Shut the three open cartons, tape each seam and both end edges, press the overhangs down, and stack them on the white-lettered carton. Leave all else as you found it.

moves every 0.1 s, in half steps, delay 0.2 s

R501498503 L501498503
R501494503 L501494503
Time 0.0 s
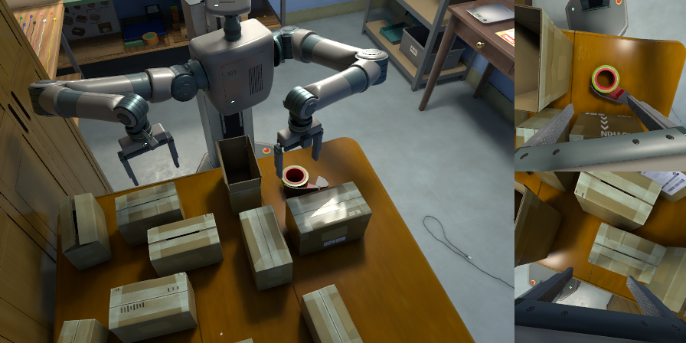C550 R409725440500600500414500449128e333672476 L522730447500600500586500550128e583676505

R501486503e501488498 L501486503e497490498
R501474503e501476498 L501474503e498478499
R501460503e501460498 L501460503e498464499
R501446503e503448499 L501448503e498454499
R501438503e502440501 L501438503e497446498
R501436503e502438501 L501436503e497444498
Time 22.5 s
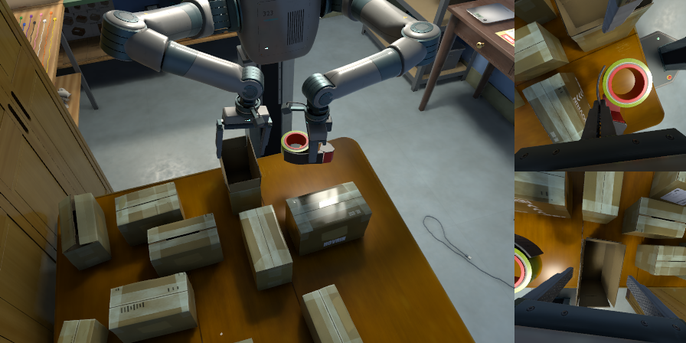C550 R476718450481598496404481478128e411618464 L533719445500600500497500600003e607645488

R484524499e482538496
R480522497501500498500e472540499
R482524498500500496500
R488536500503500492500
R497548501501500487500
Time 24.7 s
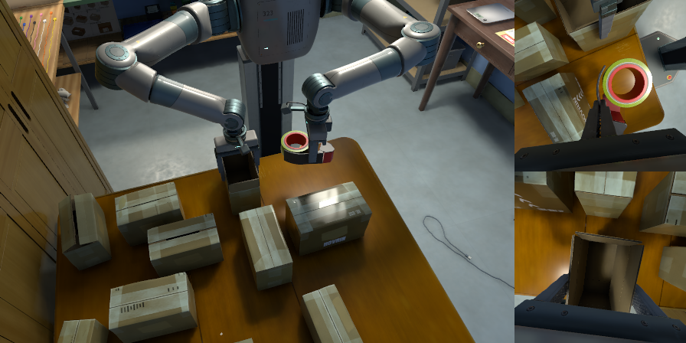C550 R474741450500600500403500477104e398639465 L533719445500600500497500600003e607645488

R532476513500502500500e530484486 L541492509500510526500
R554472519500504500500e547478478 L556490512499512535500
R573470527500506500500 L569488515497516543500
R598474533500506500500 L578486515495516549500
R615478539500508500500 L582486516494518551500
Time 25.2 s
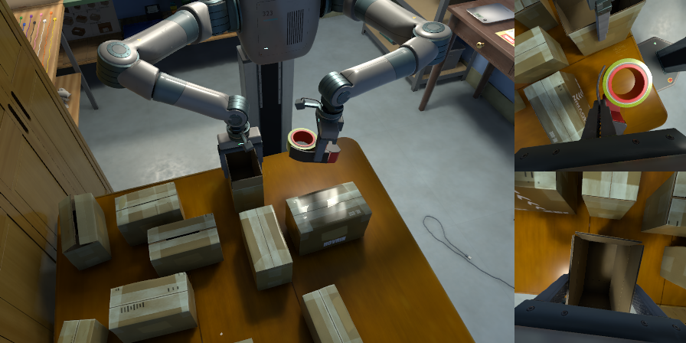C550 R481737452500600500402500479104e404635463 L541718447482598500504501600003e624650495

R626482543500508500500e627486455 L585484515493518552500
R632486545500510500500e637486458 L586482514490518553500
R634486546500510500500e638488464 L586482514490516553500
R634486546500510500500e643494471 L586480514489516552500
R634486546501510498500e640496479 L585480515488514554500
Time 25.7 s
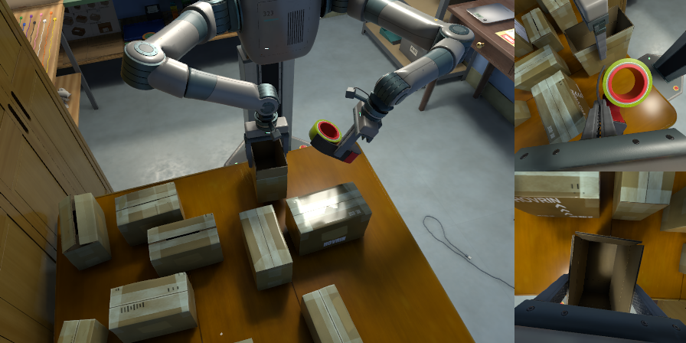C550 R503734459499600500401499484104e429632454 L556716449451587499514508599003e648664515

R634488546501510498500 L585478515486514553500
R634488546499510497500 L587478516485512554500
R631488547498508499500 L588476515483512553500
R631488547499508497500e634502508 L588476515483512553500
R628490544501508498500 L588476515482510552500
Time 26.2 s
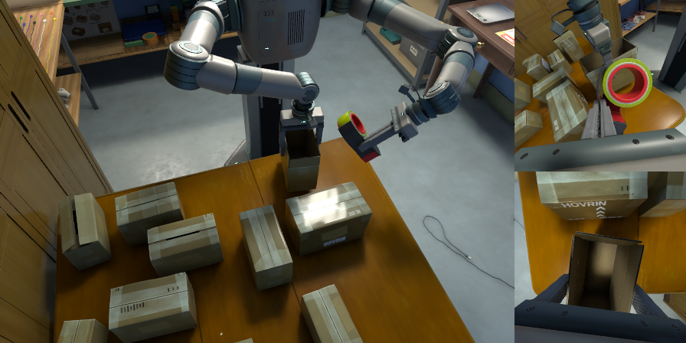C550 R531732467499600500400499491104e457631451 L574712451422563499518523596003e659678532

R618500541501508498500 L588476515482508552500
R605512535500508500500 L589474513482506552500
R584526529 L586474514482506552500
R563536523499506497500 L584474512481506549500
R540544515499504497500 L573478512482504543500
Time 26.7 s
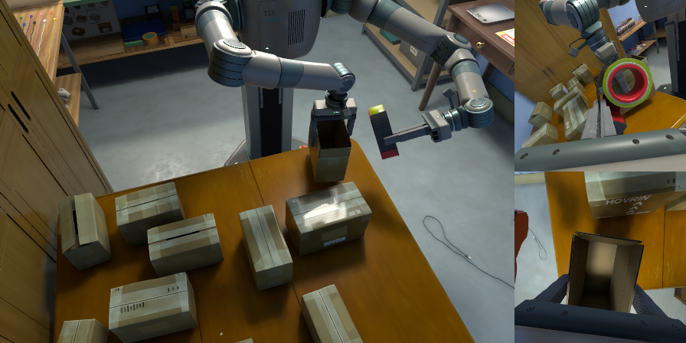C550 R557732476499600500400499498104e482633454 L595707454404527499510542590003e659689540

R521544508 L560480509487502536500
R507536504 L544484509490502527500
R501524503 L529488506494500520500
R499512502 L516492505
L504496505500500504500
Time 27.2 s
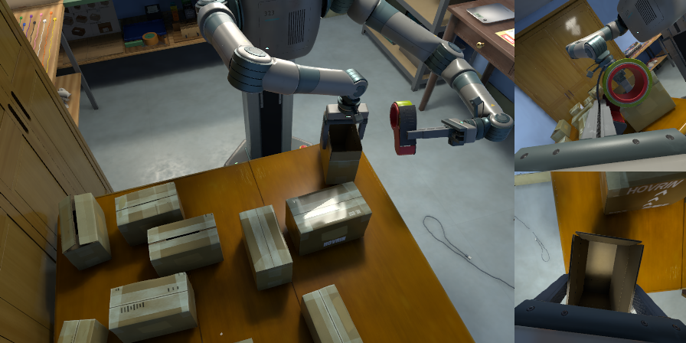C550 R563740477499600500400499499104e488640455 L607704455400503499501552586003e656695539

L500496504
hold
L497496501
hold
R497500501500500500524
hold
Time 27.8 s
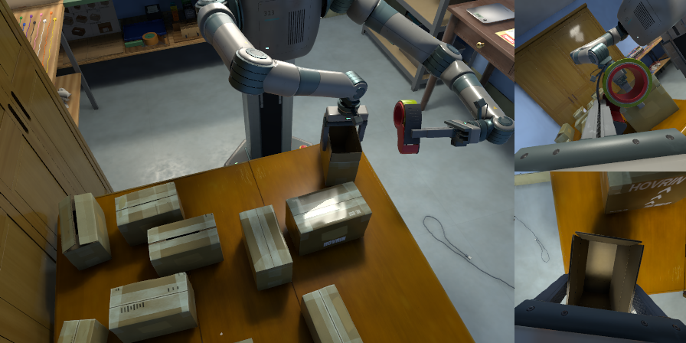C550 R563741477500600500400500499104e488640455 L609703456400500499499552585003e656695539

hold
hold
R498484503
R498462503e496476502
R497428501e491454504 Le498494492
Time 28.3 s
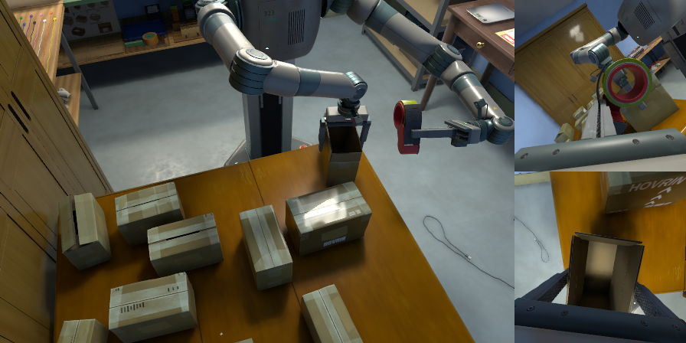C550 R563742477499600500400499499128e488640455 L609703455400500499499552585003e656695539

R497394501500498500500e484436507
R498384499500486500500e481436507
R498398496500464500500e482450506
R497432489500434500500e486480500
R498464480502408501500e489506495
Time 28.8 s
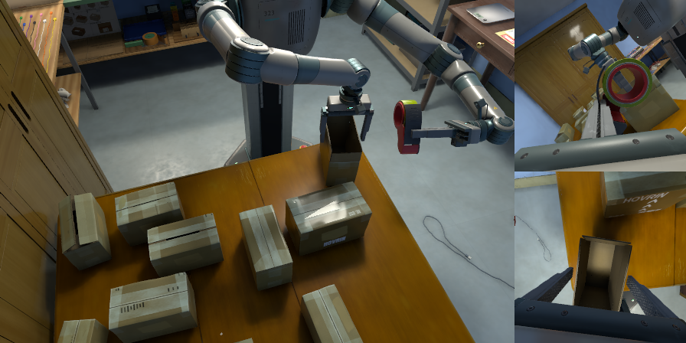C550 R563725477500600499400500496128e485629456 L609703455400500499499552585003e656694539

R497486475502390501500e491522492
R498496473502382501500
R497500475500380500500
R497502475500378500500
R497504475498382499500
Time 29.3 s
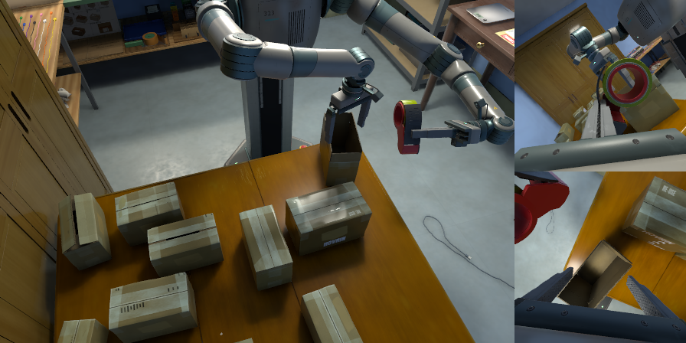C550 R563719473499600500424500435128e482631455 L609703455400500499499552585003e656694539

R499510476500388500500e497530493
R498524485500408500500e500526496
R498540499500438500500e505532496
R498548522500466500500
R495542546
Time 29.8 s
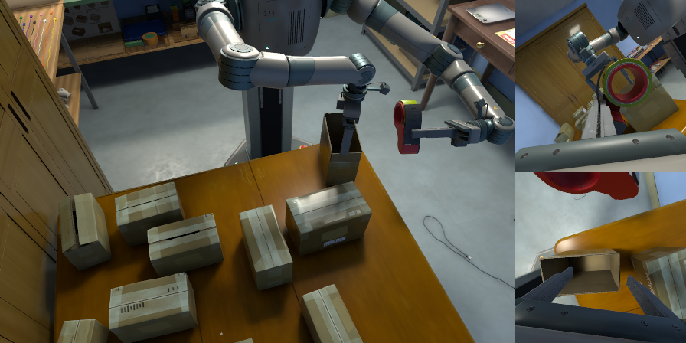C550 R563723468499600500494500400128e481637453 L609703455400500499499552585003e656694539

R495536561
R496538566
R497546557
R496558547
R497556536
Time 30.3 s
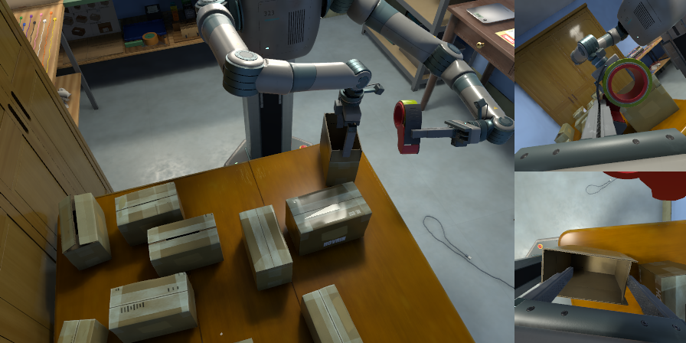C550 R563732478499600500501500400128e485642454 L609703456400500499499552585003e656694539

R497544524
R497510512
R497470508
R499426506499500497500
R500388507496500495500e483426504
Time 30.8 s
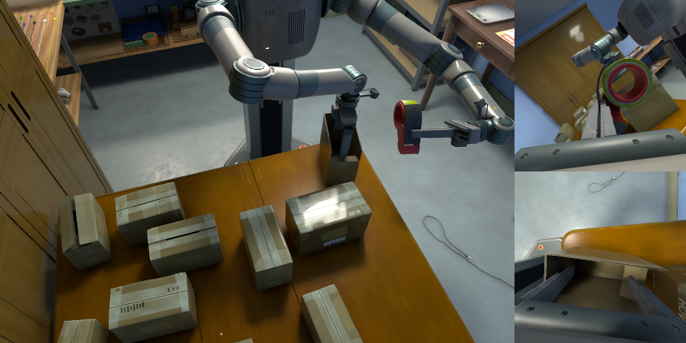C550 R563738483499600500500500400128e487646454 L609703455400500499499552585003e656694539

R506382520491502485500e481416507
R517400541480502468500e485422509
R524436560473504457500 L494496506
R528466569468504449500 L488498511
R525496558474504455500 L478502520
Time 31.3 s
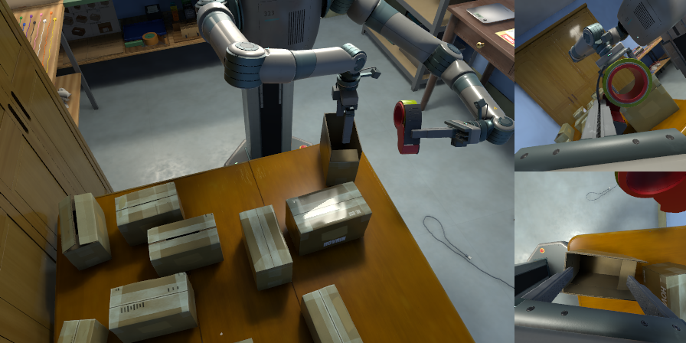C550 R565720486510599493499493400128e484631455 L609703455400500499499552585003e656694539

R517526534482502468500 L469504530
R509542501493502481500 L460504538
R502542466 L453506546
R498536447 L449506548
R498534440 L447506552
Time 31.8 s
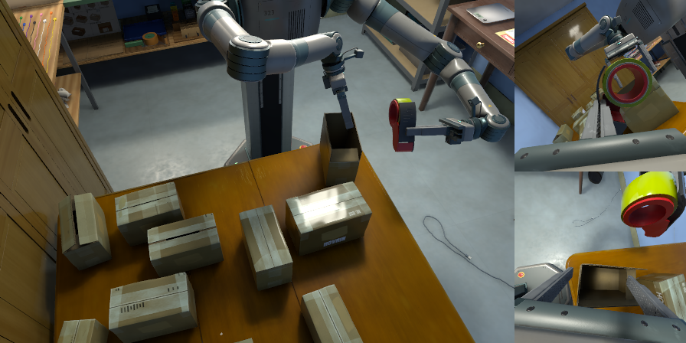C550 R569723493533592478493479402128e486634455 L603705461400500499499552585003e659697546

R498538450502498497500 L448506553
R499542464509496494500 L448506553
R500542477516492489500 L450508549e511506540
R502536485525488483500 L451506548e511504535
R504528490528488482500 L457506542e508502529
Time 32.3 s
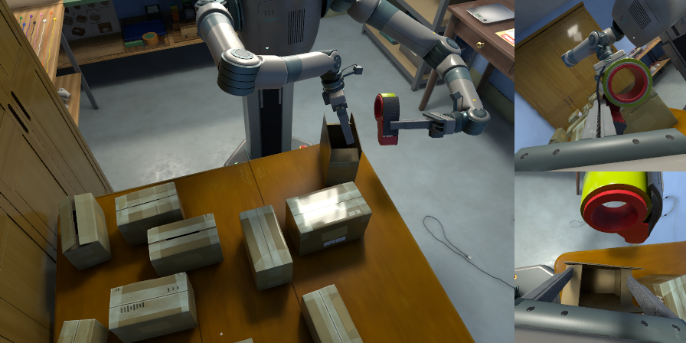C550 R569730483535592481494482402128e477642452 L594706470400500499499552585003e662699557

R503520492526488481500 L464504534
R502512497518492486500 L476502523
R501506498
R499502502505498496500 L496498507
hold
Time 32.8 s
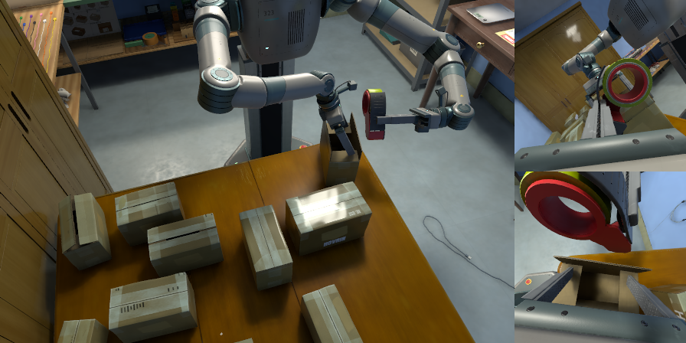C550 R570735481546589499500499400128e464651449 L587708477400500499499552585003e664699562

hold
hold
hold
hold
L494498501
R494498501 L493498500
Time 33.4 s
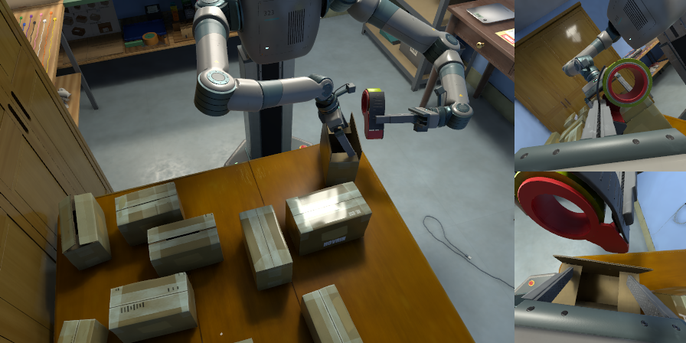C550 R570736481547588500501500400128e464652449 L587708477400500499499552585003e664699563

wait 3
R497498501 L496496502
hold
hold
L492496502
L487496501
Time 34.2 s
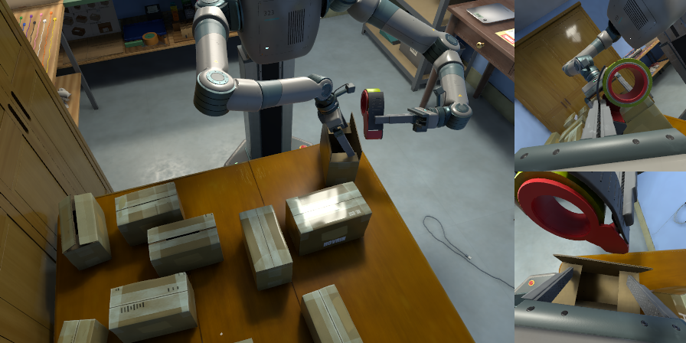C550 R570736481547588500501500400128e463652449 L586708477400500499499552585003e664699562

L476498501
L464498501
L455498500
L451496500
L457496501
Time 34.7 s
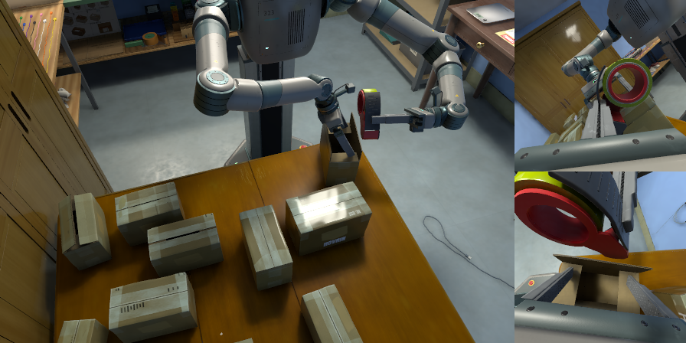C550 R570736481547588500501500400128e463652449 L581708477400500499499552585003e663700562

L467496500
R489484503 L480496502
R480466502
R467438500
R454418502500502500500
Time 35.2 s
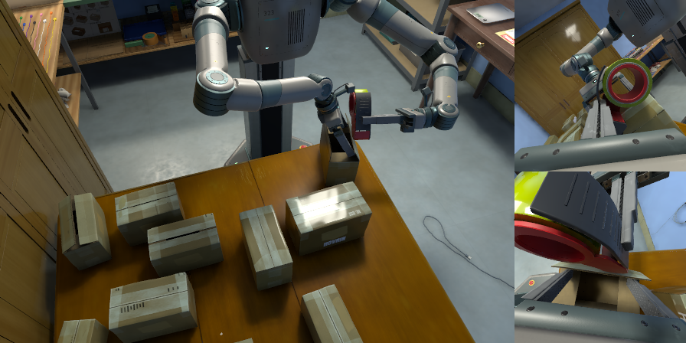C550 R569734481547588500501500400128e462650449 L576708477400500499499552585003e662702561

R443418500506514501500e446438504
R436432497512530503500e439450504
R430460494523552505500e443476504
R426486494531570507497e444500503
R425502491535584508500e447510502 L497498501
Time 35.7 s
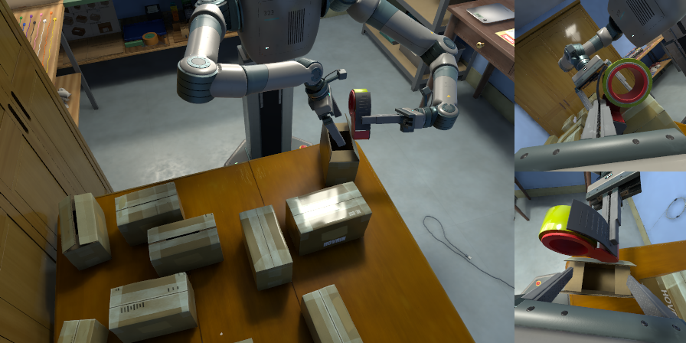C550 R557720480545589498482507402128e451640449 L576708477400500499499552585003e662702561

R423508492537590509500e447518502
R423510492539590510500e444522503
R423510492539590510497e443520504
R423512492539590510500
R424510493539592510500
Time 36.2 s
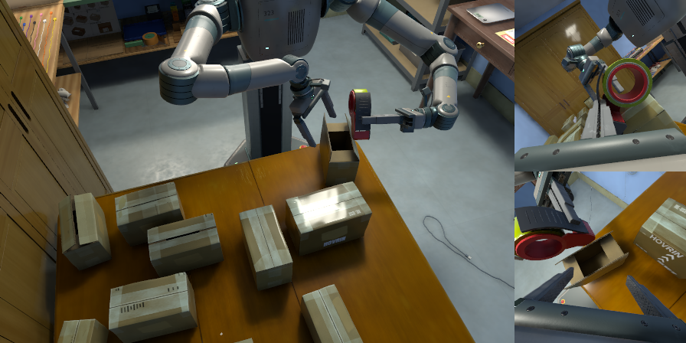C550 R543721479539592496433525430122e440643450 L576708477400500499499552585003e662702561

R426512494537588509500
R430514494535584508500
R446526497526566507500
R468538499518544504500e479526503
R497542501510524504500e509526496
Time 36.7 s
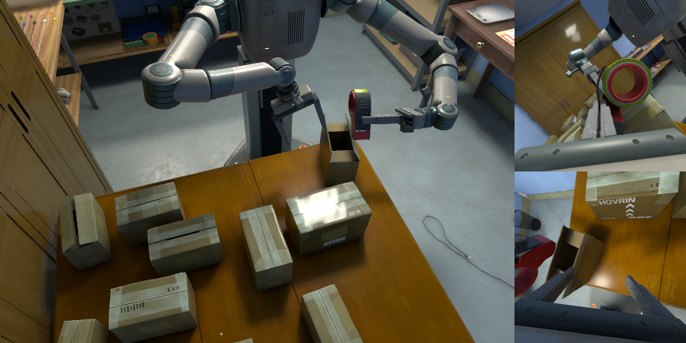C550 R528725477531595499405531492122e428647452 L576708477400500499499552585003e662702561

R521536501 Le499498494
R536530503
R544522501500500500500
R538526503
R532532501
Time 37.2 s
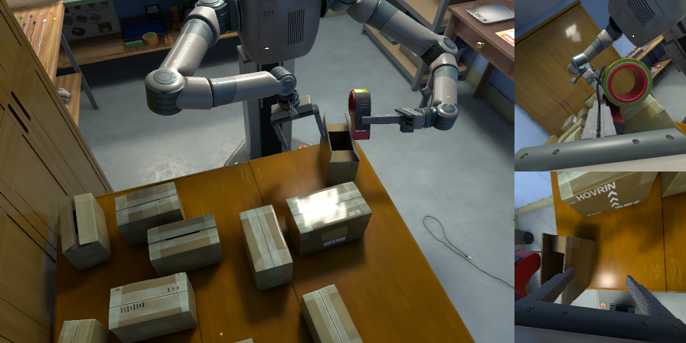C550 R533732477530595500405530499122e433652451 L576708477400500499499552585003e662701561

R518538502
R507540500
R496534502
R493526503
hold
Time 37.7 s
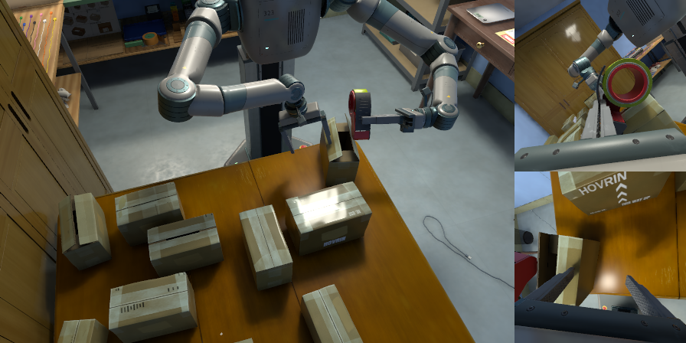C550 R537739477530595500405530499122e438658450 L576708477400500499499552585003e662701561

R494508501
hold
hold
L498498492
L498496480
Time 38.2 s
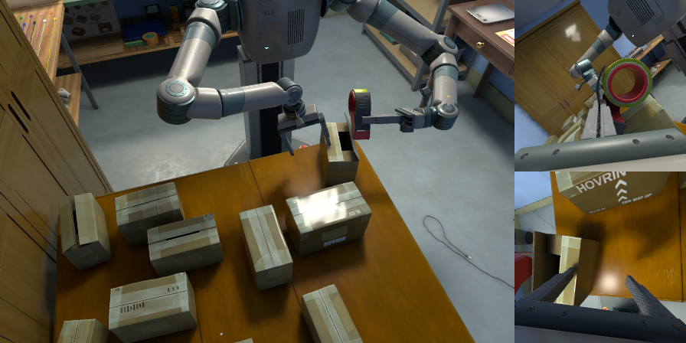C550 R537740477532595500405532499122e436659450 L576708477400500499499552585003e662701561

L498496461
L497496444
L496498434
L495498429500500500500
L488500436
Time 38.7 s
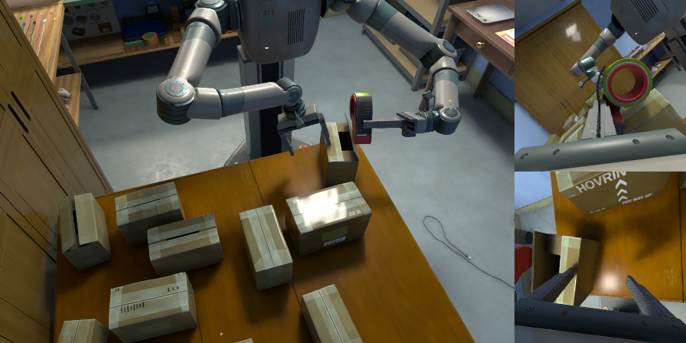C550 R537740477532595500405532499122e436659450 L576708468400500499499552585003e659703553

L478502444
L461508464e475508456
L446512481e479512470
L436516493e479516480
L433520498e477522483
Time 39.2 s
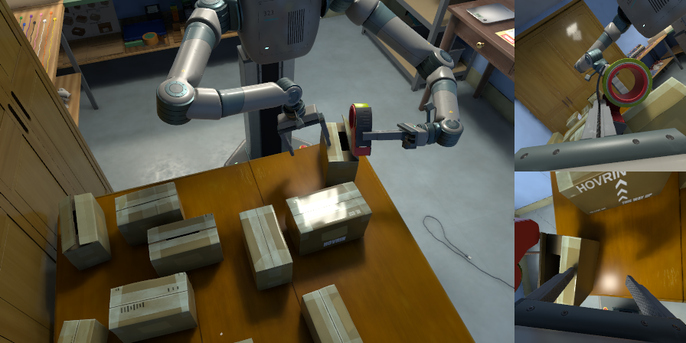C550 R537740477532595500405532499122e436659450 L570710459400500499500552585003e653704543

L442528502e478524486
L457532501
L476530501
L487524501
hold
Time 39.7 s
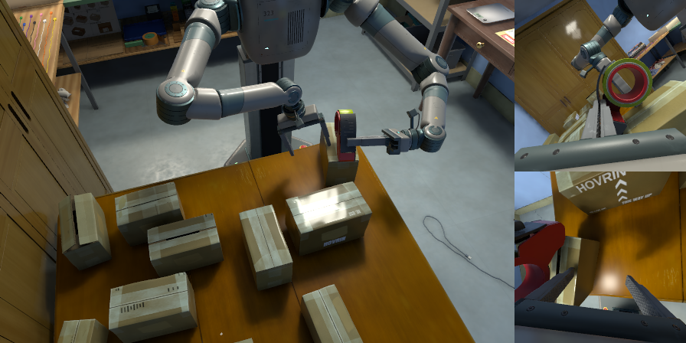C550 R537740477532595500405532499122e436659450 L561715459400500499499552585003e650709541

hold
L496508502
hold
hold
hold
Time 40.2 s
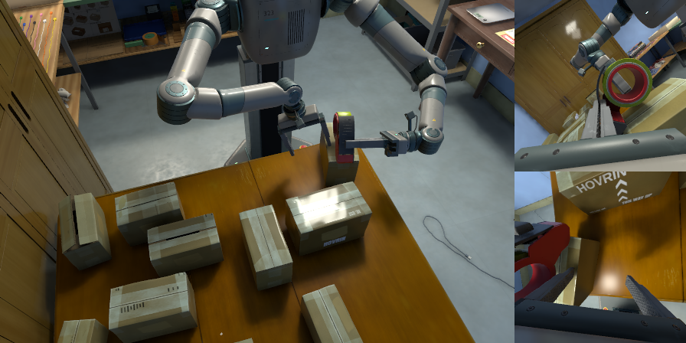C550 R537740477532595500405532499123e436659450 L561716459400500499499553585003e649709541

L495508504
L496508510
L496508521
L496508537
L496508556
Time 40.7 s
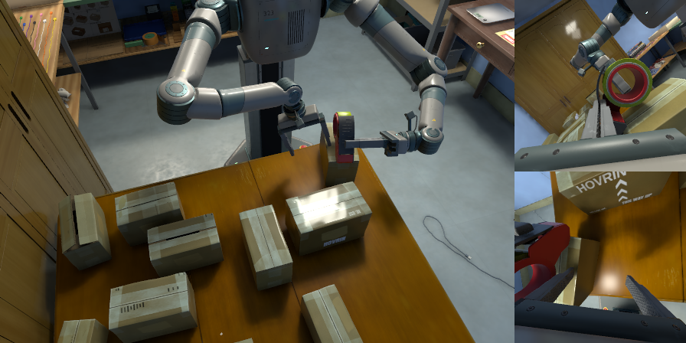C550 R537740477532595500405532499123e436659450 L561716460400500499499553585003e650709542

L495508568
L495508577
L495508580
L494508581e527492559
L495508580
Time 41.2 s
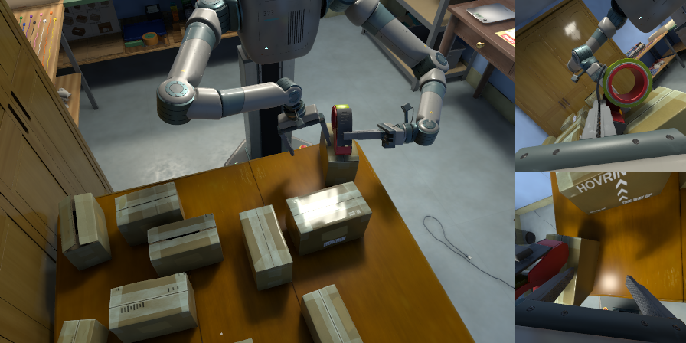C550 R537740477532595500405532499123e436659450 L560716471400499499498553584003e654710553

L495508580
L497508581
L496508582
L497508581
L495508580
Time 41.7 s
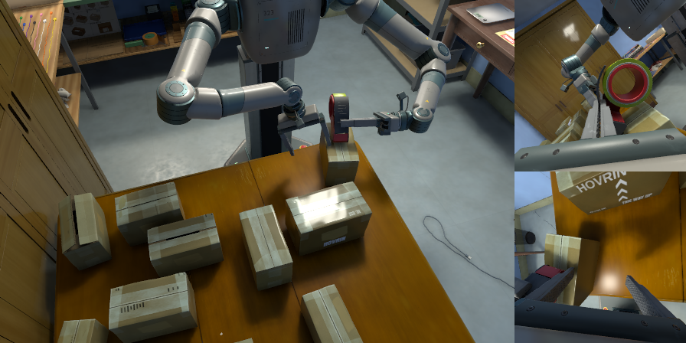C550 R537740477532595500405532499123e436659450 L560716488400499499498553584003e660708565

L497508581
L496508578e520478555
L498510572e519478549
L497508562
L499508544
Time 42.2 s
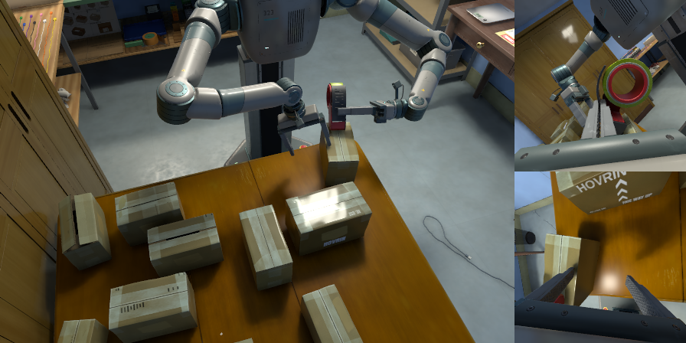C550 R537740477532595500405532499122e436659450 L560716501400499499498554584003e664704577

L497506527
L503494514
L512482507
L539478505
R494504501 L568480505
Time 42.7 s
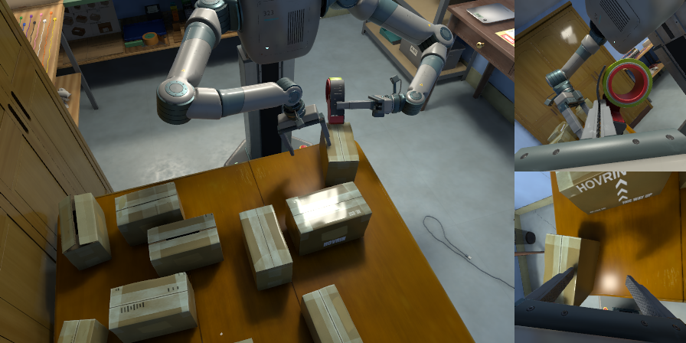C550 R537740477532595500405532499122e436659450 L561716506400500499499553585003e666702582

R494496501 L598488498
R499484502 L621494488
R511468502499500509500 L632496458e507480485
R527456503500500512500 L637496425e497498448
R547456504500500519500 L626496385e484518405
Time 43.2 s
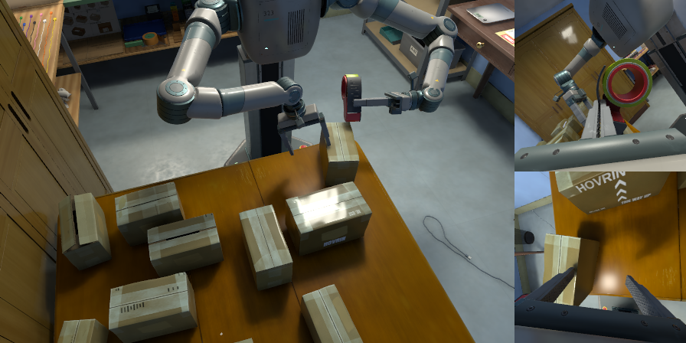C550 R537738477531595500405531499122e438658450 L580713504400500499500552585003e669695585

R563464501500500523500 L607498359e470532370
R576470503499500528500 L570498346e458534351
R581472503499500528500 L539496350
R580472505499500528500 L512494378
R574474506500500526500 L500494413
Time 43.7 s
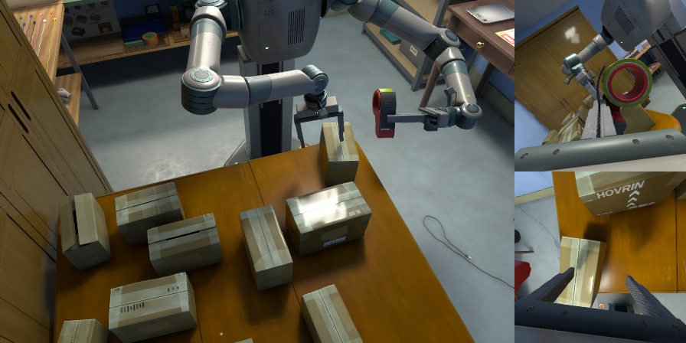C550 R550731477515599500401515499122e461648449 L600714478400499500500552585003e663700562

R561478505499500521500 L495494452
R545484504499500516500
R524492503
hold
R500498500
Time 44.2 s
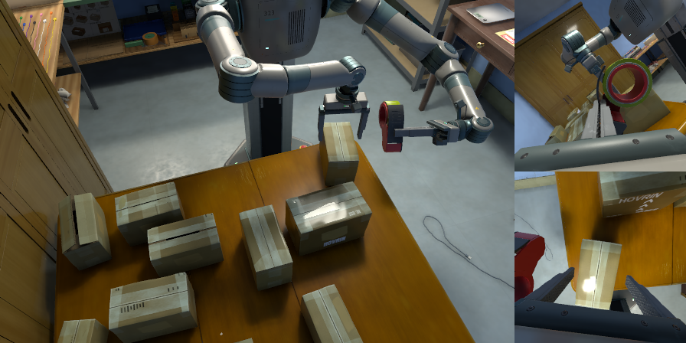C550 R562728477500600500400500499122e482644453 L601713467400500499499552585003e659701551

hold
L497498501
R499498502
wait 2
R499498502
hold
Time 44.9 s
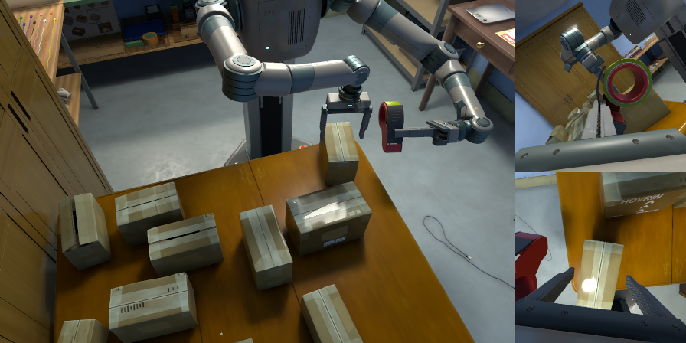C550 R562728477500600500400500499122e482644453 L601713466400500499499552585003e659701551

hold
R499506502
R496516502
R496534502
R497546501
R497556501e507534500
R497556501e509534501
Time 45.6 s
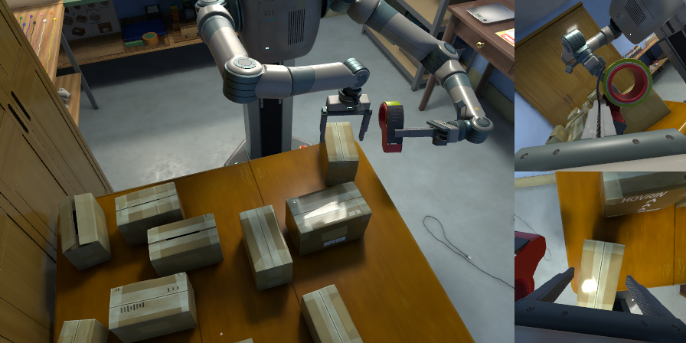C550 R562733477500600500400500499122e483646453 L601713466400500499499552585003e659701551

R497548501e511530502
R496538502
R499520502
hold
hold
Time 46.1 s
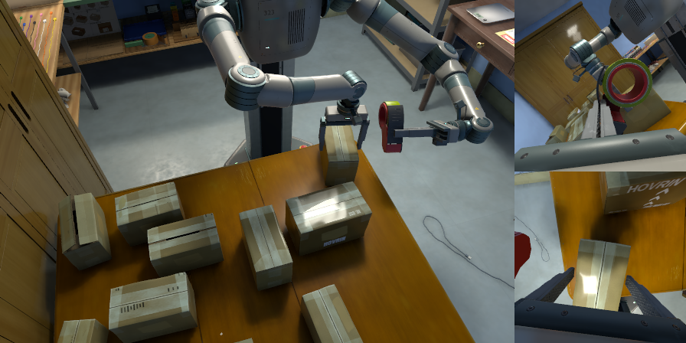C550 R562741477500600500400500499122e484652453 L601713466400500499499552585003e659701551

R496500502500502500478
hold
hold
hold
R497498501500498500500
